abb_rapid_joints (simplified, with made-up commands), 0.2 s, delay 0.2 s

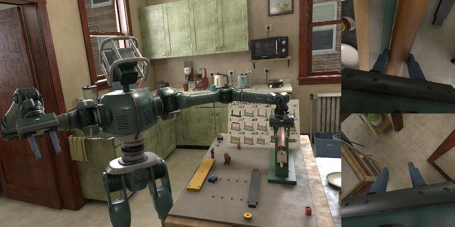R joints 107 72 -78 96 -88 78 10, 532 -386 387, 62 17 -76, 26 -97 0, 45. L joints 99 76 -103 55 -86 88 -67, 412 656 156, 0 0 -100, -71 -70 0, 43. Torso joints 490. Base. Camera 1396 -335 655, -90 37 -23, 40 91 -10
T_ROB_R: MoveAbsJ [107.3,72.3,-77.7,95.5,-88.4,78.5,9.9], v10, fine, tool0;
T_ROB_R: g_MoveTo 45.4;
T_ROB_L: MoveAbsJ [99.0,76.5,-103.1,54.9,-85.9,87.7,-67.2], v10, fine, tool0;
T_ROB_L: g_MoveTo 42.8;
Set_torso [490.0];
Set_base [0.0,0.0,0.0];

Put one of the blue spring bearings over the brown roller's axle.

T_ROB_L: MoveAbsJ [99.6,76.9,-102.9,55.7,-86.7,88.1,-66.7], v20, fine, tool0;
T_ROB_L: g_MoveTo 55.1;
Set_base [-0.4,0.0,0.0];
